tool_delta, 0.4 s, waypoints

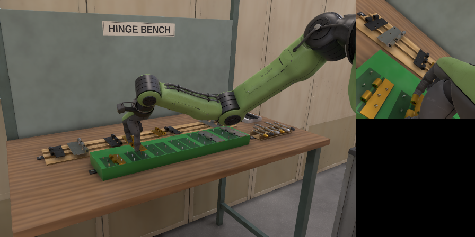R -138 347 846, 5 100 4, -52 -1 85, 24, tips 16 19 124, 16 70 125, 6 45 63, -10 43 56. Base. Camera 431, 1 29 96, 100 -2 0

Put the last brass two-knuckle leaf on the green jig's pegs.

R498501499500500500485t503531491i503474491m500500500r500500500 B499500499
